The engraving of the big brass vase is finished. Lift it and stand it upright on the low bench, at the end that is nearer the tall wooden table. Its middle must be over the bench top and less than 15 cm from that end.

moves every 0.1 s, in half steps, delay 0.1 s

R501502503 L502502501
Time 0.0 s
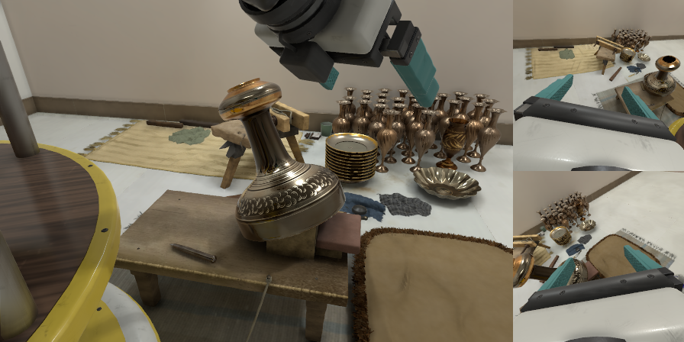C528 R533526345561557555568498427110e526407312 L348513416558552563573503431110e285394370

R498502506498500506500
R492498514493498512500
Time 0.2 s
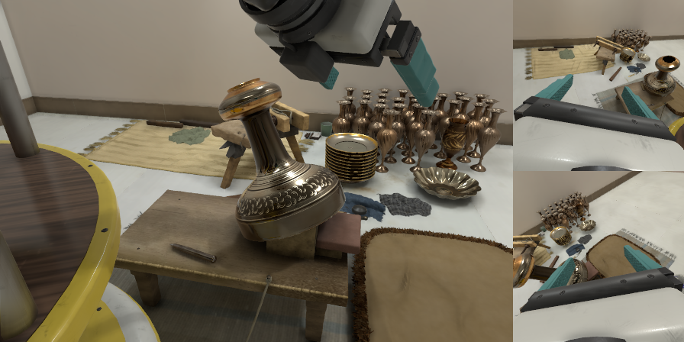C528 R533526345561557555568498427110e526407312 L348513416558552563573503431110e285394370

R487496527490494520500
R481494536488492525500
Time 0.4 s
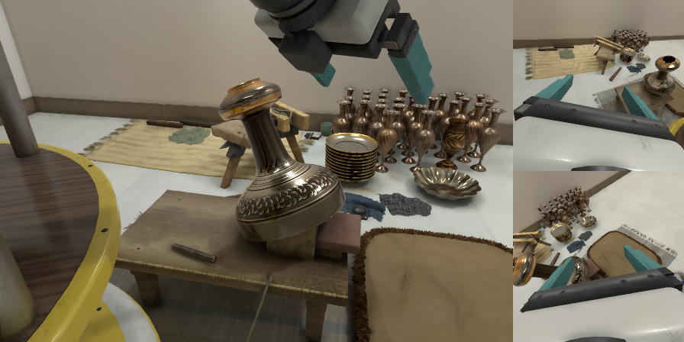C528 R532525347557562554569500428110e526404314 L348513416558552563573503431110e285394370

R480494539486490529500
R477494542484490530500
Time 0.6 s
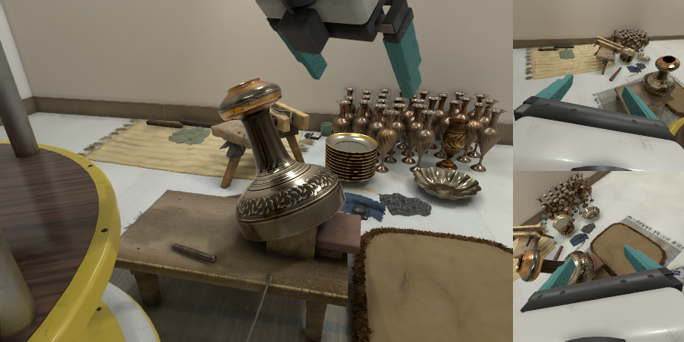C528 R529524352546572553572505431110e528393322 L348513416558552563573503431110e285394370

R473494545483488532500
R473494547483488532500
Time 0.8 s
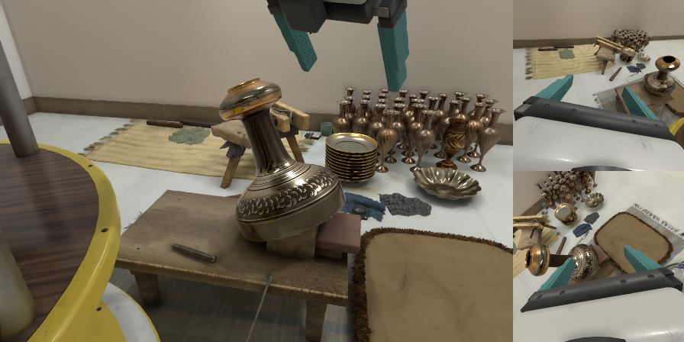C528 R526523357535579550574509434110e528386329 L348513416558552563573503431110e285394370

R473494547484486530500
R472496549483484527500e491446539
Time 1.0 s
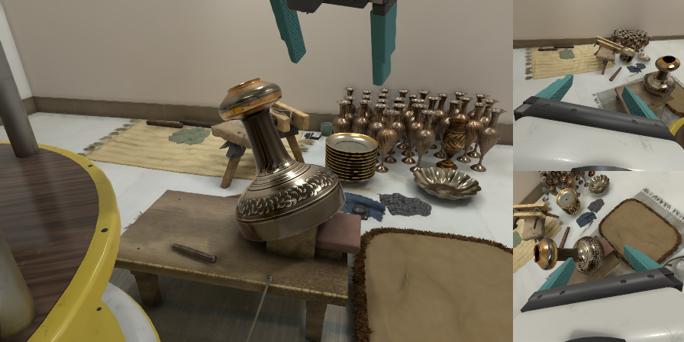C528 R523522362523586546576514437110e527379335 L348513416558552563573503431110e285394370

R470496553483484527500
R467498556481482527500
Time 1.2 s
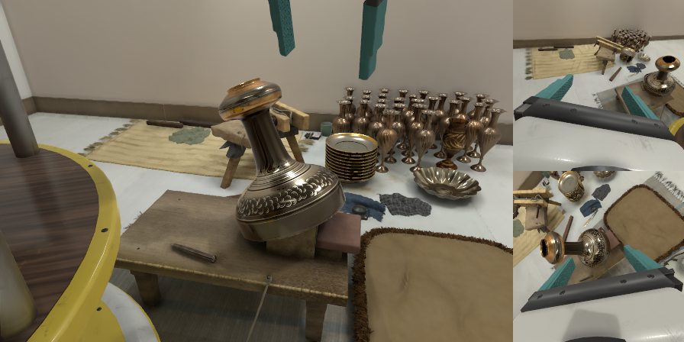C528 R520521368511590542578518440110e526374339 L348513416558552563573503431110e285394370

R467498560478480522500
R465498566478478517490
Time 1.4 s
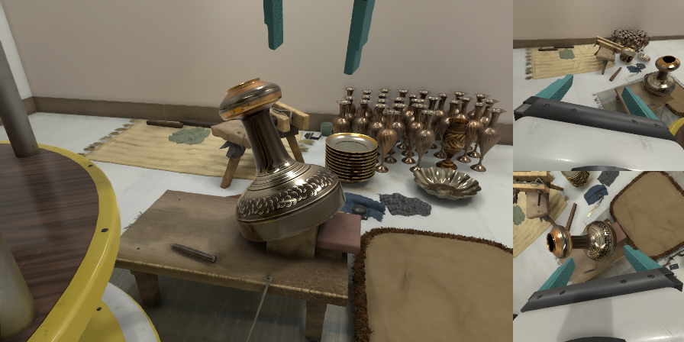C528 R516521374501594535581520445110e524371344 L348513416558552563573503431110e285394370

R463502571476476512500
R464506574474476507480
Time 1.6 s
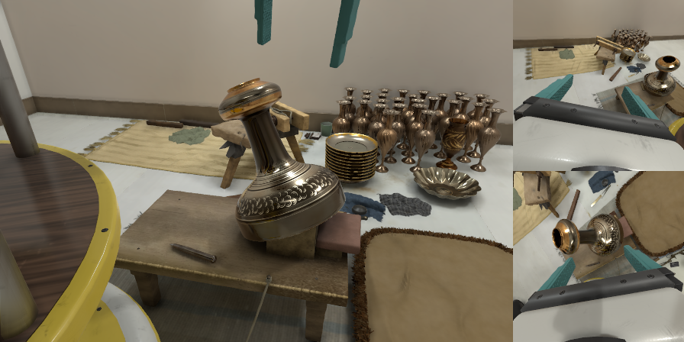C528 R512521382494596526585519451107e522369352 L348513416558552563573503431110e285394370

R466508575473478498500
R472510571471482491490 L499502502
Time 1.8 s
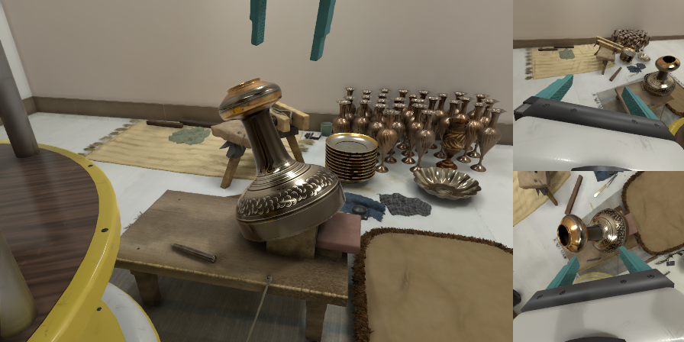C528 R508521390492598516589515456090e516368366 L348513416558552563573503431110e285394370

R476512566472484484500
R480514561473486481490
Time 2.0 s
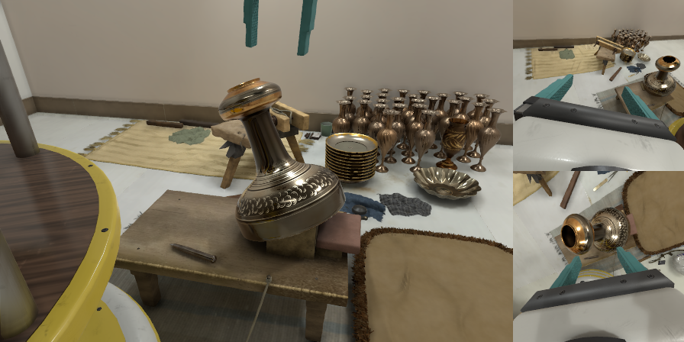C528 R505522397496600505592505461080e505368382 L348513416558552563573503431110e285394370

R483516558475488477500e368514626
R485520554474490474500e372524604
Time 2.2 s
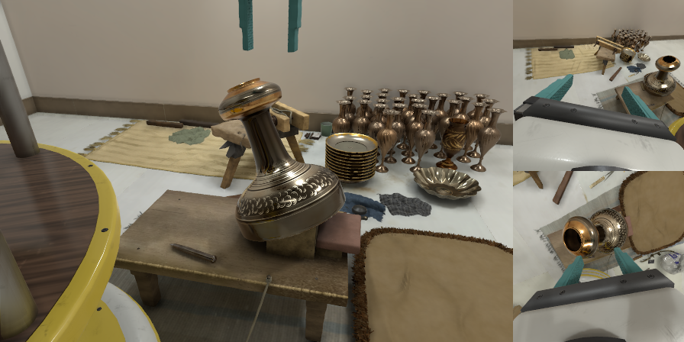C528 R503523403504600496594494465070e492370395 L348513416558552563573503431110e285393370

R489522549474492474500
R491526544475494475500
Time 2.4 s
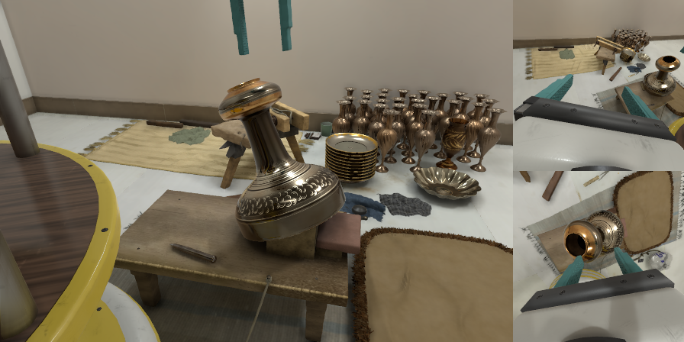C528 R502525409514598486593482469070e480374404 L348513416558552563573503431110e285393370

R495528535479496477500
R497526523484498481500
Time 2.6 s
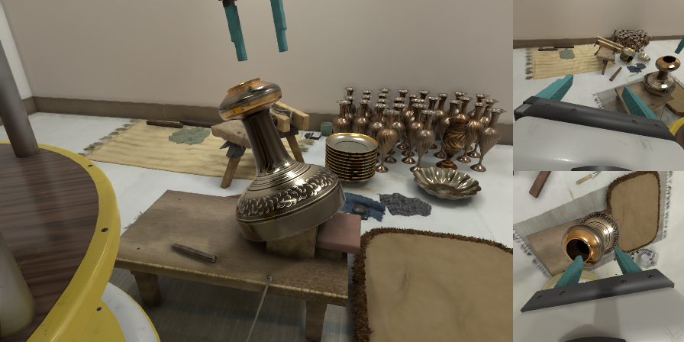C528 R501528412523595479592472473070e471380409 L348513416558552563573503431110e285393370

R502520512489498489500
hold
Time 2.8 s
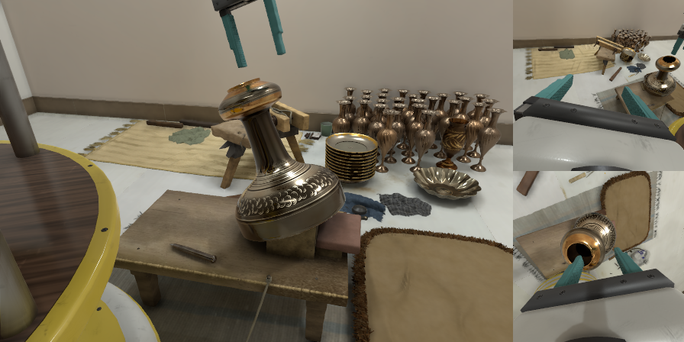C528 R501530414527593474591467475070e467384411 L348513416558552563573503431110e285393370

hold
hold
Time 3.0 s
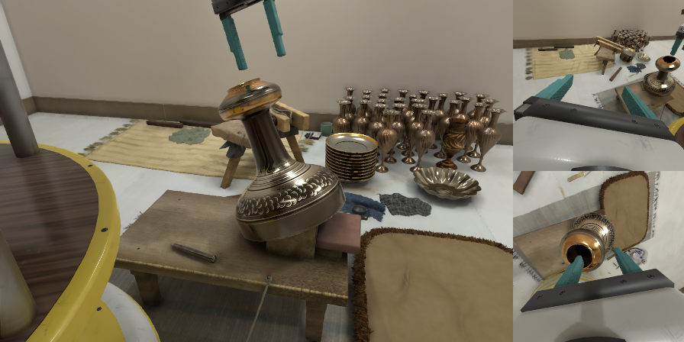C528 R501530414527593474591466475070e467384411 L348513416558552563573503431110e285393370

hold
R501504503
R501506503
hold
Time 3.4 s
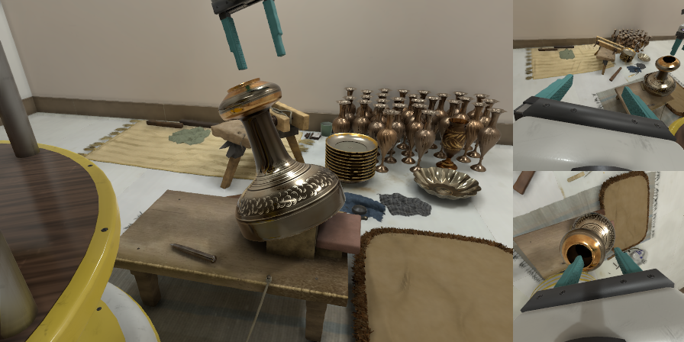C528 R501530414527593474591466475070e467385411 L348513416558552563573503431110e285393370

hold
R502506501
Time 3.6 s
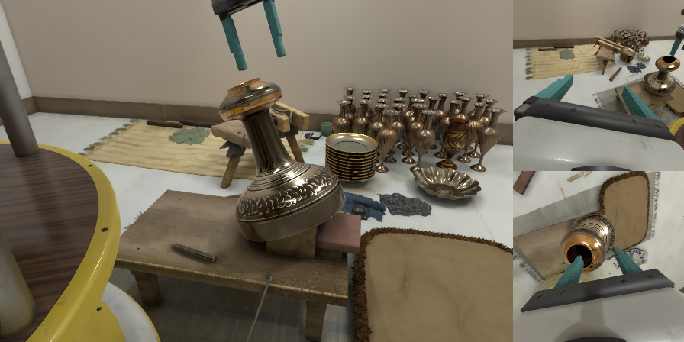C528 R501530414527593474591466475070e467385411 L348513416558552563573503431110e285393370

R505518498
R509532493
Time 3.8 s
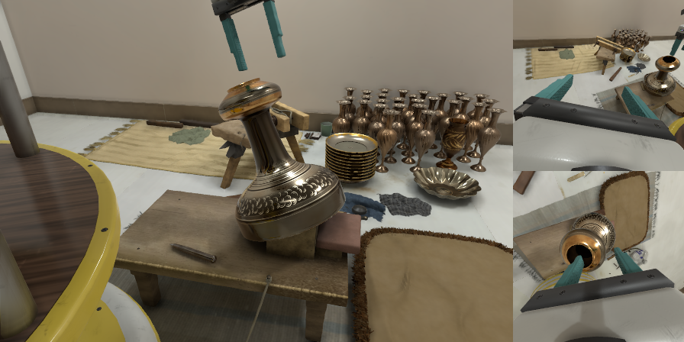C528 R502532413527593474591466475070e467386411 L348513416558552563573503431110e285393370

R513544488
R516552487
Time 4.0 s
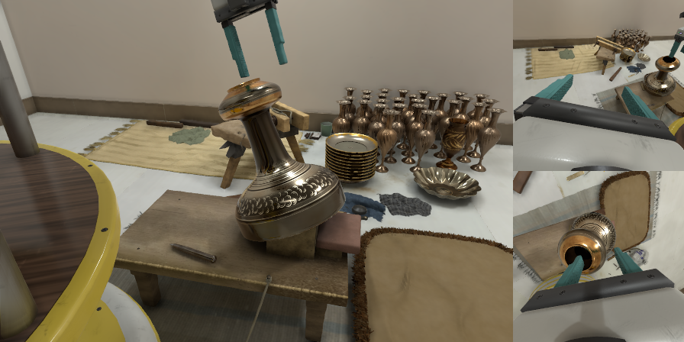C528 R503536412527593474591466475070e469390410 L348513416558552563573503431110e285393370

R519560486
R519562486
